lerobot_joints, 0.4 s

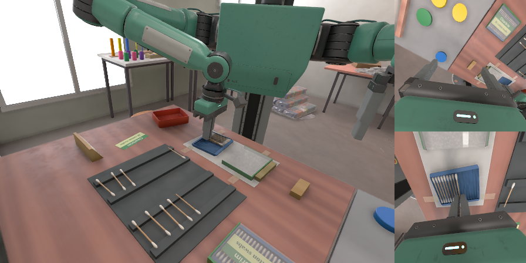R joints 103 29 -113 128 -90 73 23, 400 -93 27, -1 -6 -100, 96 -28 0, 4. L joints 104 47 -89 97 101 -99 51, 598 258 212, 0 0 -100, 0 -100 0, 110. Torso joints 511. Camera 946 57 351, -83 -28 -49, -35 94 6
{"right_j1.pos": 103.0, "right_j2.pos": 29.2, "right_j3.pos": -113.2, "right_j4.pos": 128.3, "right_j5.pos": -90.4, "right_j6.pos": 73.0, "right_j7.pos": 22.9, "right_grip.pos": 4, "left_j1.pos": 103.7, "left_j2.pos": 47.0, "left_j3.pos": -89.4, "left_j4.pos": 97.2, "left_j5.pos": 100.6, "left_j6.pos": -99.3, "left_j7.pos": 51.1, "left_grip.pos": 100, "t1.pos": 511.2}

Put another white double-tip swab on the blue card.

{"right_j1.pos": 102.4, "right_j2.pos": 29.1, "right_j3.pos": -113.6, "right_j4.pos": 128.1, "right_j5.pos": -91.2, "right_j6.pos": 72.6, "right_j7.pos": 23.0, "right_grip.pos": 6, "left_j1.pos": 103.7, "left_j2.pos": 47.0, "left_j3.pos": -89.4, "left_j4.pos": 97.2, "left_j5.pos": 100.6, "left_j6.pos": -99.2, "left_j7.pos": 51.1, "left_grip.pos": 100, "t1.pos": 511.3}
